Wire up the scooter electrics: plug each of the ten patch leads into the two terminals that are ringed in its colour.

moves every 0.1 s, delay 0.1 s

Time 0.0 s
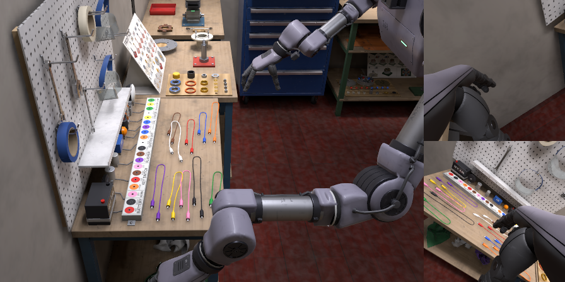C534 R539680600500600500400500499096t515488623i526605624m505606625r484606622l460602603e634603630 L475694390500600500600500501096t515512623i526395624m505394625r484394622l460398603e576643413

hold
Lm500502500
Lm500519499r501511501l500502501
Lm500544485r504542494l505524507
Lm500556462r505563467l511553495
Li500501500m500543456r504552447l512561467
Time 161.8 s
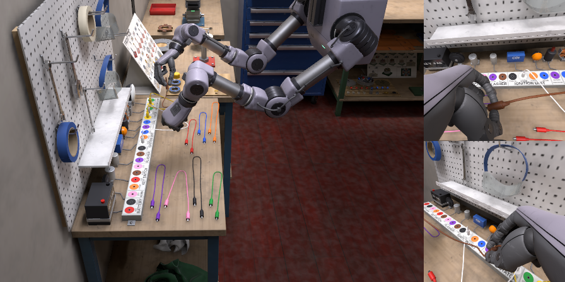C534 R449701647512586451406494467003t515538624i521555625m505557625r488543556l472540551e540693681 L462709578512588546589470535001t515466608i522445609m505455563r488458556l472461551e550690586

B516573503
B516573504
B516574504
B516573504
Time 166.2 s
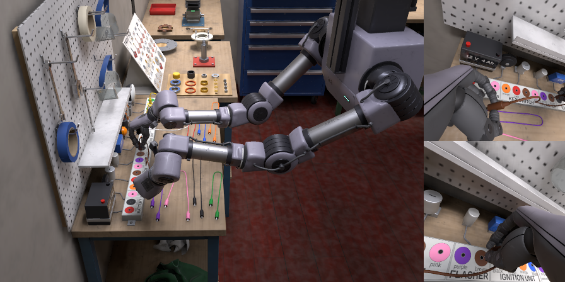C534 R427732585495600500407495537003t515538624i521555626m505557625r488543556l472540551e533693584 L446721521515556582584449519001t515466608i522445609m505454562r488457555l472460550e541682500

R500503499498500503500t503525489
R501504499498500504500i499487495m500488494
R501505499498500503500
R500506499
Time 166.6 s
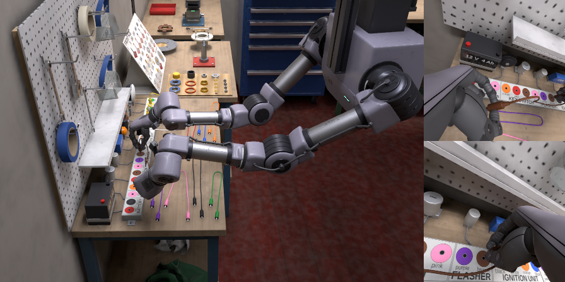C534 R427733585490599497407492537002t515539624i521555626m505557625r488543556l472540551e535696585 L446721521515556582584449519001t515466608i522445609m505454562r488457555l472460550e541682500

R500508500499500501500
R502509500
R504511499t503525489i499485494m500487493
R505513499t503528487i499483493m500485492
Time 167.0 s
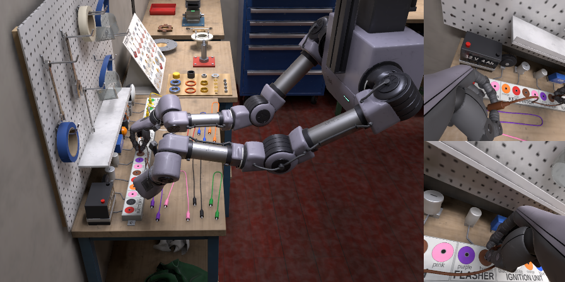C534 R427735585489599496408491537002t515539624i521555626m505557625r488543556l472540551e536696585 L446720521515556582584449519001t515466608i522445609m505454562r488457555l472460550e541682500

R506515499t504531485i499482492m500484491
R508517499t504533483i498481491m500483491
R508516498m500482490
R508516498
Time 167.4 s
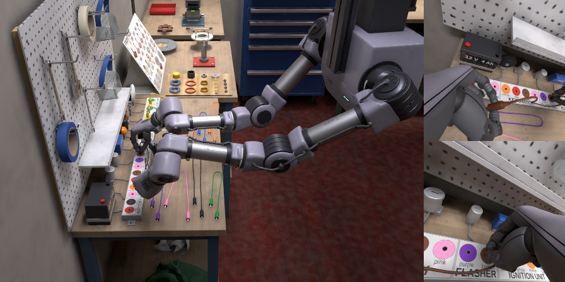C534 R427737585488599497408490537001t515539624i521554626m505557625r488543556l472540551e537697585 L445720521515556582584449519001t515466608i522445609m505454562r488457555l472460550e541682500

Rt505533482m500483491
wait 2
R505512499
R503507499t503525489i499485494m500487494 Lt503494498
R501503500t501509497i500495498m500495498
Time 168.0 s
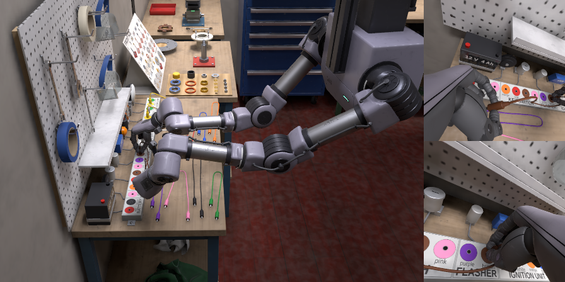C534 R427737585487599497408489537001t515540623i521555626m505558625r488543556l472540551e537698585 L445720521515556582584449519001t515466608i522445609m505454562r488457555l472460550e541682500

R499500500t500499500i500501500m500500499
R499499500m500501500
R499497500m500501500
R500492500t500500499i500501500m500501500
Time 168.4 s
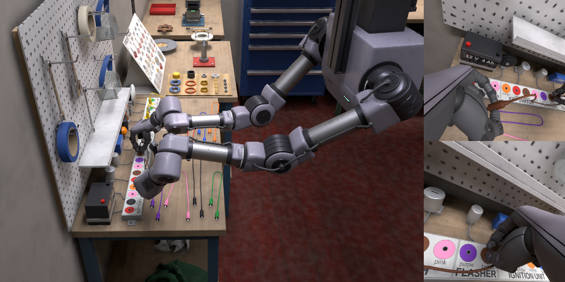C534 R427737585489599496407492537006t515538624i521557626m505560625r488543556l472540551e536696585 L446721521515556582584449519001t516466608i522445609m505454562r488457555l472460550e541683500

R500485500t500498500i500503500m500502500
R500478498499499500500t500493500i501509499m500507500r500499503l500499502
R501475495498497500500t500491500m500507500r500498506l500499504
R503475487495492500500t500493501m500504500r500497507l500499505
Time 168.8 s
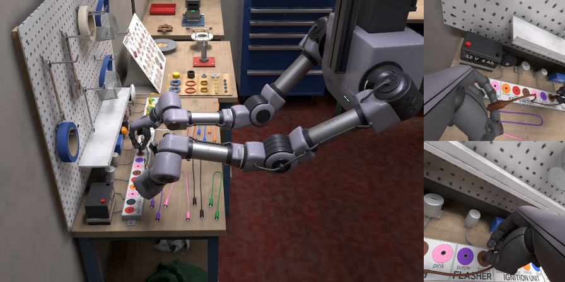C534 R427731584489599496407492537010t515536624i522560626m505562625r488542556l472540551e535696585 L446721521515556582584449519001t516466608i522445609m505454562r488457555l472460550e541682500

R506477478491486500500i500502500r500498506l500499505
R508478468487480500500m500498500r500500505l500499504
R510481463484477500500l500499503
R510482460483475500500m500499500l500499502
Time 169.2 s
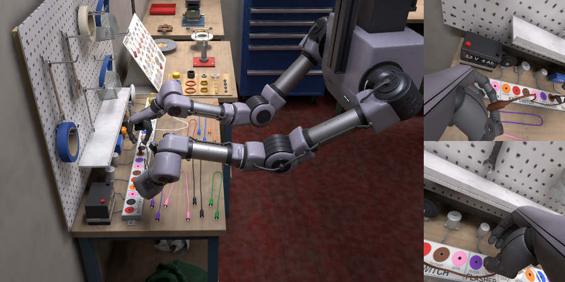C534 R429721575491598483402494520022t515529624i522566625m505566625r489540564l473538557e536696584 L446721521515556582584449519001t516466608i522445609m505454562r488457555l472460550e541682500

R510483459482474500500r500500501
R509484458482474500500
R509484457482474500500
R509486457482474500500
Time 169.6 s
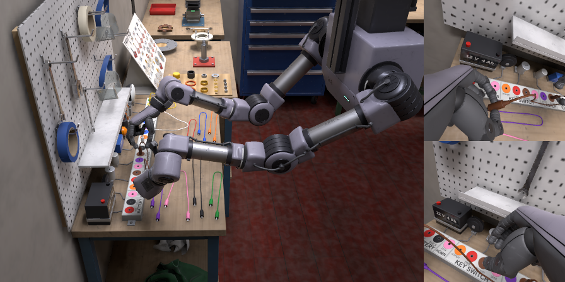C534 R434714558501591458401495485022t515529625i522566625m505565625r489540566l473538559e534695586 L446721521515556582584449519001t516466608i522445609m505454562r488457555l472460550e541682500

R509487458482474500500
R508488460482475500500
R507489464484478500500
R505492472487483500500
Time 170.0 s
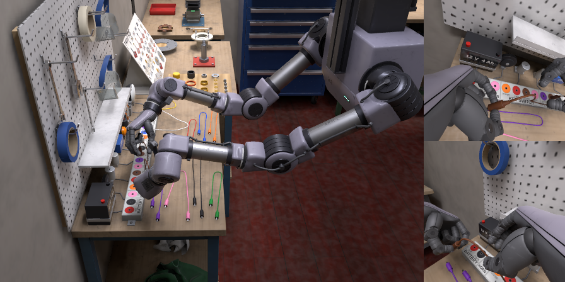C534 R438708540519579441413486453022t515529625i522566625m505565625r489540566l473537559e528689588 L446721521515556582584449519001t516466608i522445609m505454562r488457555l472460550e541682500

R503495481491489500500
R501498491
hold
R500500500500500500500
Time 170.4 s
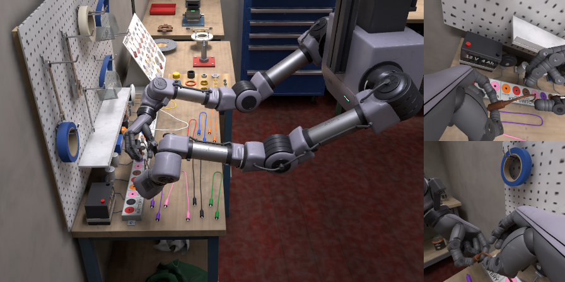C534 R440705531530571436422479441022t515529625i522566625m505565625r489540566l473537559e523683588 L446721521515556582584449519001t516466608i522445609m505454562r488457555l472460550e541682500

hold
R501501499
R505505493500501502500
R509510487501502503500
R511513484501502503500
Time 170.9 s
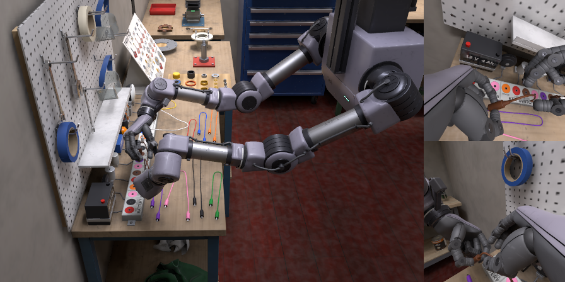C534 R440706530529571436422478441022t515529625i522566625m505565625r489540566l473537559e524684587 L446720521515556582584449519001t516466608i522445609m505454562r488457555l472460550e541682500

R510513485501501503500
R507513488
R505512491t500502500i500499500m500499500
R503509493t500505500i500496500m500495500
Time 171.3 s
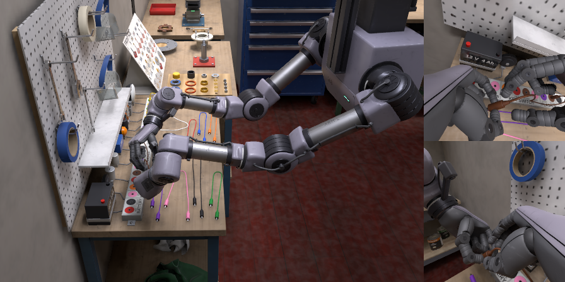C534 R444711524525573436422476442022t515529625i522566625m505565625r489540566l473537559e529689582 L446721521515556582584449519001t516466608i522445609m505454562r488457555l472460550e541682500

R502506495t500505500
R501503497t500505500i500496500m500495500 Lt500494498
Rt500505500i500496500m500495500
Rt500505500i500496500m500495500
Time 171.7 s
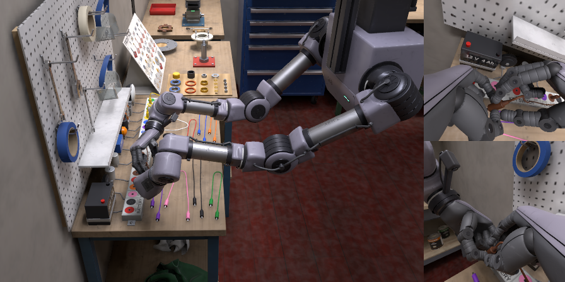C534 R445714522525573436422476442013t515533625i522562625m505561625r489540566l473537559e530689581 L446721521515556582584449519001t516466608i522445609m505454562r488457555l472460550e541682500

Rt500505500i500495500m500495500
Rt500501500i500495500m500494500
Ri500495500m500499499
Rt501510497i500496499m500495498r500500499
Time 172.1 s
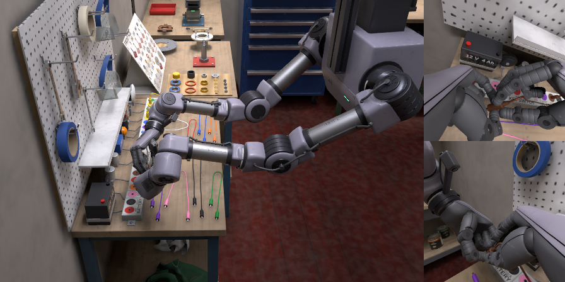C534 R445714522525573436422476442007t514536625i521557626m505557626r489540566l473537559e530689581 L446721521515556582584449519001t515466608i522445609m505454562r488457555l472460550e541683500

Rt502519494i499493497m500492496r500500497l500500498
Rt502519494 Lt502495498i500505497
Rt503520493i499492497m500491496r500500497l500500497 Lt501499499i500502499
Rt503521492i499491496m500490495r500500497 L500500499t500501500i500499500
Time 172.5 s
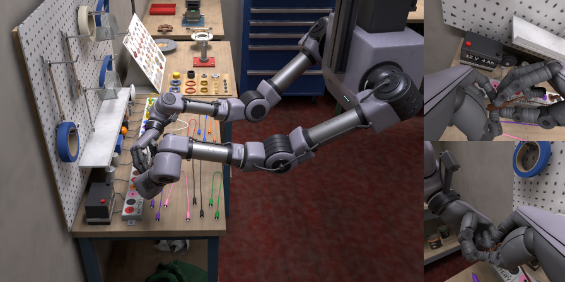C534 R445714522525573436422476442004t514538625i521556625m505557626r489540563l473538557e530689581 L446721521515556582584449519001t515465608i522445609m505454562r488457555l472460550e541682500

Rt503522491i499490496m500489495l500500498 L500501499
Rr500500497l500500498 L500501498t500501500
Rr500500497l500500498 L500500494t500501500i500499500
Rl500501498 L500498488t500503500i500497500
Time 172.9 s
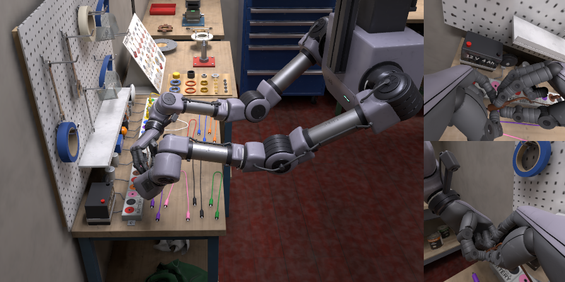C534 R445714522525573436422476442003t514539624i521556625m505557626r489540560l473538555e530689581 L446721520515556582584449519003t515467608i522443609m505454562r488457555l472460550e541682499

Rr500501497l500501498 L500497483t500506500i501492500m500501503r500501503l500501503
R498499501501501499500 L500496481t501505500i501494500m500501506r500501505l500501504
R491498505505505497500 L500497484t501502500r500501506l500501504
R483496510510509494500r500501499l500501498 L500498488m500500506r500501505l500501505
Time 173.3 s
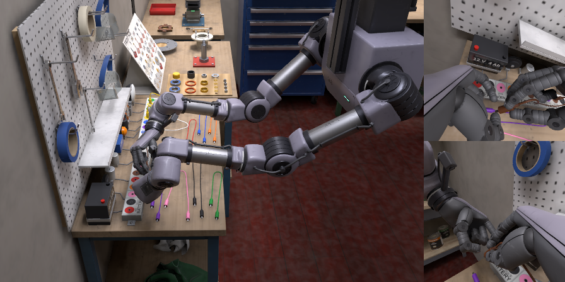C534 R445714522525573437422477442003t514539624i521556625m505557626r488541557l473538553e530689581 L446720514515556582584449519011t515472608i522437609m505455565r488458558l472461553e540682496

R476495515514513492500 Lm500500505r500501505l500501504
R472496519517516491500 L500500498m500501505r500501504l500501504
R473497522519518491500 Lr500501503
R476498524520520492500
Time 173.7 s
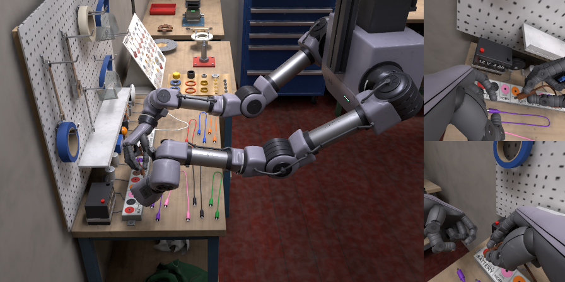C534 R436713528524581446411495454003t514539624i521556625m505557626r488542556l472539551e525682579 L446719511515556582584449519011t515472608i522436609m505456572r489459564l473462558e540682494

R480501525520521494500 Lm500500501
R484503526520522496500
R489504527520523499500
R493506526519523501500
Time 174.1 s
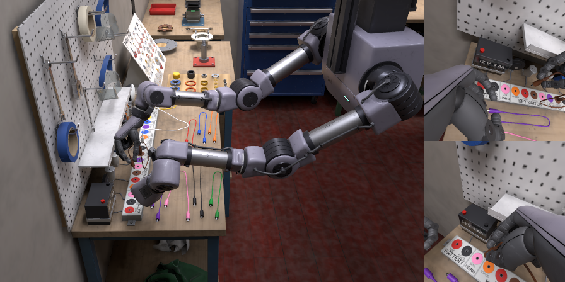C534 R427713539519591463402513483003t514539624i521556625m505557626r488542556l472539551e521674575 L446719511515556582584449519010t515472608i522436609m505456574r489460566l473462559e540682494

R499509525518522504500
R503510523518522506500
R507513521516520508500
R508516517514517508500
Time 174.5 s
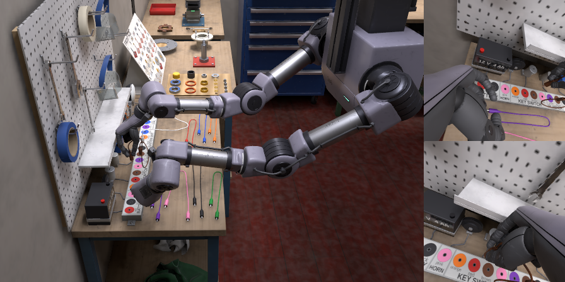C534 R425716551506598484402509518003t514539624i521556625m505557626r488542556l472539551e525677571 L446719511515556582584449519010t515472608i522436609m505456574r489460566l473462559e540682494

R508522512511512506500
R505525507507508504500
R502525503503504502500
R500523501
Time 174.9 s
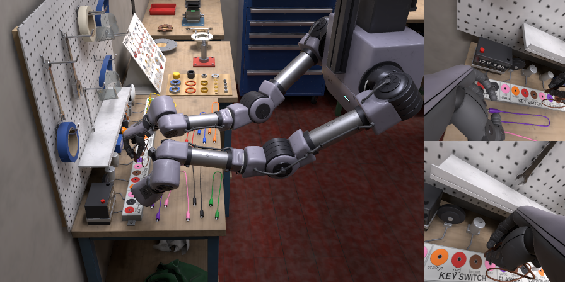C534 R428724556496600498407497536003t514539624i521556625m505557626r488542556l472539551e531683568 L446719511515556582584449519010t515472608i522436609m505456574r489460566l473462559e540682494

R499518500
R499513500
R499505500500500501500
R500502500
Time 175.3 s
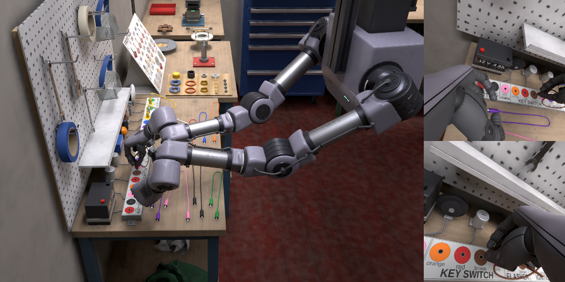C534 R427732557495600499407496537003t514539624i521556625m505557626r488542556l472539551e531684569 L446719511515556582584449519010t515472608i522436609m505456574r489460566l473462559e540682494

hold
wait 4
R500500501
hold
hold
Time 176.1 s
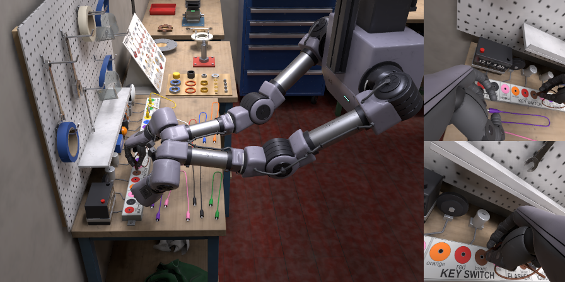C534 R427732557494600499407495537003t514539624i521556625m505557626r488542556l472539551e532684569 L446719511515556582584449519010t515472608i522436609m505456574r489460566l473462559e540682494

hold
R500501499500500501500t503525489i499488495m500487493r500501500l500501500
R501502498500500502500t505535482i499483492m500482490
R501503498500500503500t505536481i499482492
R501503498500500503500m500481490
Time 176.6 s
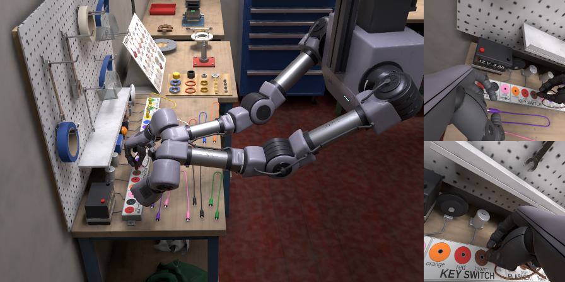C534 R427733557493600500407494537002t514539624i521556625m505557626r488543556l472540551e532685569 L446719511515556582584449519010t515472608i522436609m505456574r489460566l473462559e540682494

R500505499
R501508499
R502510500
R504512500
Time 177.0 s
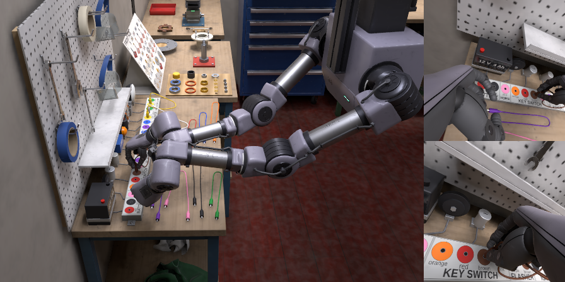C534 R427734556490600500408491537002t514540624i521556625m505557626r488543556l472540551e533686569 L446719511515556582584449519010t515472608i522436609m505456574r489460566l473462559e540682494

R506514500
R507516500
R509518500
R509517500
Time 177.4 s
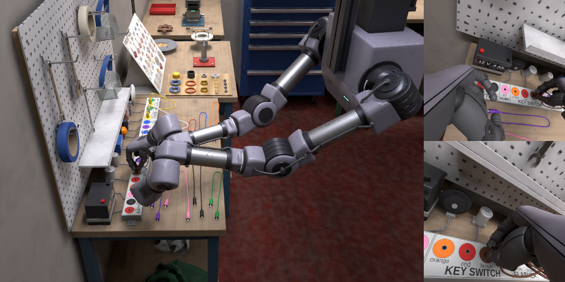C534 R428736556489599500408490537002t514540624i521556625m505557626r488543556l472540551e535688569 L446719511515556582584449519010t515472608i522436609m505456574r489460566l473462559e540682494

R509518500
hold
hold
R507513500 L505502489493500501500t500503500i500496500
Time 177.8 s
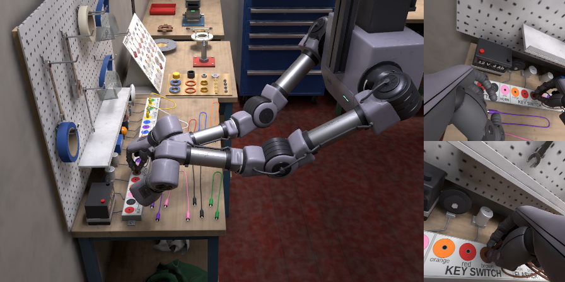C534 R428737556488599500408489537001t514541624i521557625m505557626r488543556l472540551e535688569 L445719511515556582584449519010t515472608i522436609m505456574r489460566l473462559e540682494

R504508500m500481489 L507503478485500503500t500507500i501493500
R502504500t504524489i499488495m500487493r500499502l500499502 L509504468479501505500t500510502i501490500
R500500500t502504497i500499498m500499497r500499505l500499504 L510503462475501506500t500511501i501489501
R500499500t501489501i501507500m500507499r500496508l501497506 L510503458473501505500t500511506i501489506
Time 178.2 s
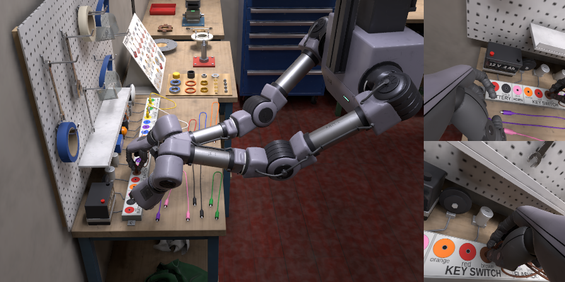C534 R428736556490599500408491537002t514541624i521557625m505558626r488542557l472540552e534687569 L447721501512573567587459529022t515480609i523428610m505456574r489460566l473462559e543686495

R500498500t501487501i501508500m500508499r500498507l500498507 L510503457471501505500t500511510i501489510
R500491500t501486501i501508501m500507500r500499507 L510502457470501505500t500511513i501489513
R500486500t500494500i500504500r500500505 L512503458471501505500t500512511i501493510
R500481500499499499500t500499500i500501500m500501500r500500504 L512502460473501505500t500510506i501490506
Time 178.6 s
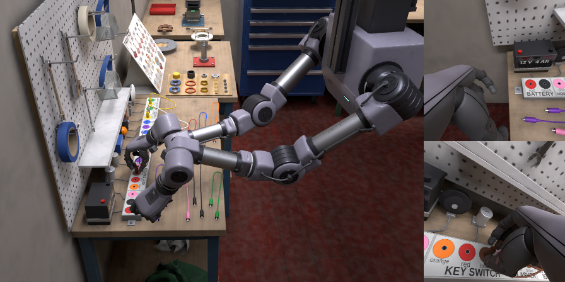C534 R428735556490600500408491537021t515529624i522565625m505565625r489540565l473537559e534687569 L451722484507592538589477540041t515492619i524415620m505456574r489460566l473462559e546690496

R501477499498498498500i500499500m500499500r500501500 L510502464475501504500t500509502i501491502
R501475498495495496500r500500498 L507501474481501503500
R502476496492492493500r500500498 L505502484488501502500
R504477493487487490500 L503501492494500501500
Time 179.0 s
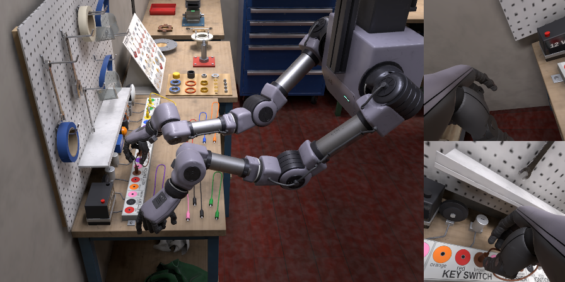C534 R428726555493600496406495534023t515528624i522566625m505566625r489540567l473538560e534686568 L455723468501600505590497543058t515503625i525403626m505456574r489460566l473462559e551695498

R506480489484483489500
R507482485482479491500
R507483482482478493500
R507484480481477496500
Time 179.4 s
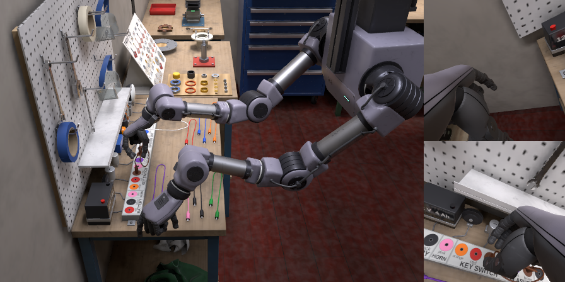C534 R431718550510597476402513512022t515528624i522566625m505565625r489540566l473538560e529684572 L455724466500600500590500543060t515504625i525403626m505456574r489460566l473462559e552696498

R507485480481478499500
R507487480480478502500
R508488480480478503500
R508489482480479506500
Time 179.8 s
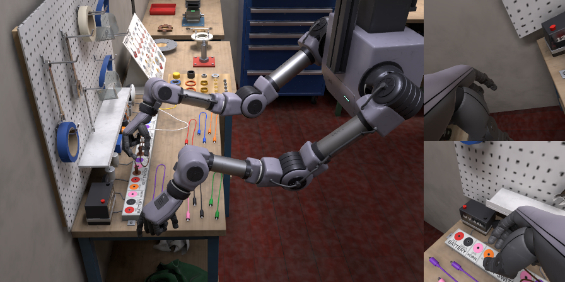C534 R435711541522587457404513476022t515528624i522566625m505565625r489540566l473538560e526683578 L455724466500600500590500543060t515504625i525403626m505456574r489460566l473462559e552696498

R507490484481480508500
R508493486481482509500
R507494488483485508500
R505497492487489506500
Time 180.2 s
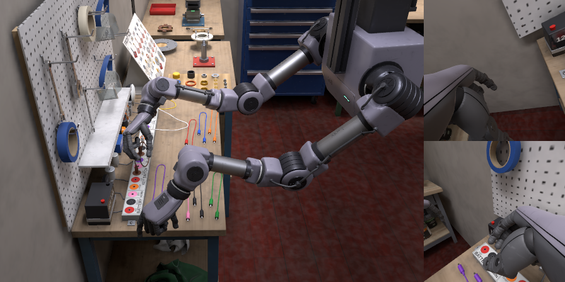C534 R438707533528577443415493448022t515528624i522566625m505565625r489540566l473538560e524683585 L455724466500600500590500543060t515504625i525403626m505456574r489460566l473462559e552696498

R503498495491493504500
R501499498495497503500
R501500499498499501500
hold
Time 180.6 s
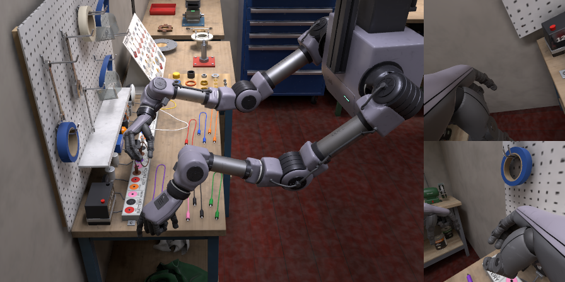C534 R440705531530571436422479441022t515528624i522566625m505565625r489540566l473538560e523683587 L455724466500600500590500543060t515504625i525403626m505456574r489460566l473462559e552696498

hold
B500499499
B496491493
B490478481
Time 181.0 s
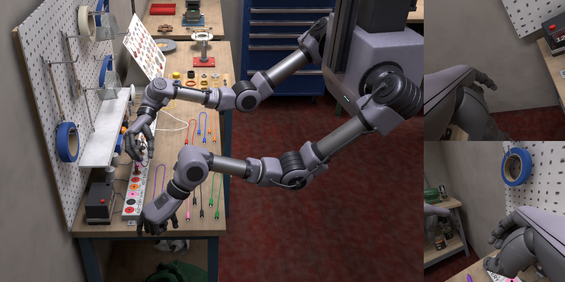C534 R440705532530570435422479441022t515528624i522566625m505565625r489540566l473538560e524683589 L455723467500600500591500542060t515504625i525403626m505456574r489460566l473462559e552696499

B482464468
B477453459
B475450456
L501501500499500500500 B478455461
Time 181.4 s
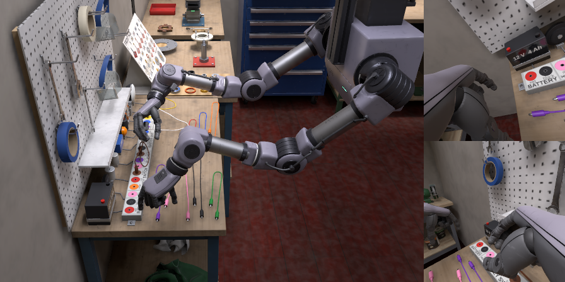C534 R443705564524571433417479448022t515528624i522566625m505565625r489540566l473538560e530683608 L453724498500600500594500534060t515504625i525403626m505456574r489460566l473462559e552696516

L499499496 B483464468
B490479482
hold
L499498495
